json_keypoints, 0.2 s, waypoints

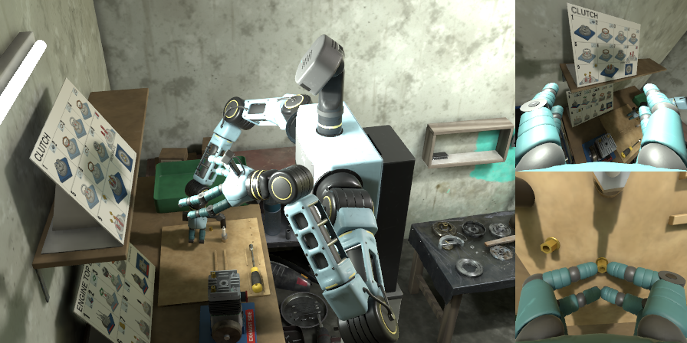R 418 -375 7, 9 -2 -100, 16 99 0, 9, tips 19 -11 109, 19 14 109, -19 6 110, -19 -8 109. L 385 203 640, 74 -59 -32, -54 -81 23, 112, tips 19 66 131, 19 -66 131, -19 -66 131, -19 66 131. Base. Camera 399 1167 1305, -11 -83 -55, -99 16 -3
{"right": {"points": [407.2, -373.3, 126.8, 415.9, -389.6, 7.4, 420.4, -361.2, 7.3], "thumb": [18.6, -11.1, 109.0], "index": [18.6, 13.9, 109.2], "middle": [-18.6, 6.3, 109.5], "ring": [-18.6, -7.8, 109.3]}, "left": {"points": [295.9, 273.3, 678.6, 348.9, 149.4, 655.1, 420.2, 255.7, 624.3], "thumb": [18.6, 66.1, 131.0], "index": [18.6, -66.2, 131.0], "middle": [-18.6, -66.2, 131.0], "ring": [-18.6, 66.2, 131.0]}, "base": [0.0, 0.0, 0.000]}

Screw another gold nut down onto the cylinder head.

{"right": {"points": [408.2, -372.6, 126.7, 417.2, -386.7, 7.3, 421.0, -362.7, 7.2], "thumb": [18.6, -9.1, 108.0], "index": [18.6, 9.9, 107.2], "middle": [-18.6, 4.3, 107.5], "ring": [-18.6, -6.8, 107.3]}, "left": {"points": [295.8, 273.2, 678.7, 348.9, 149.2, 655.1, 420.3, 255.6, 624.4]}, "base": [-0.2, 0.1, 0.000]}
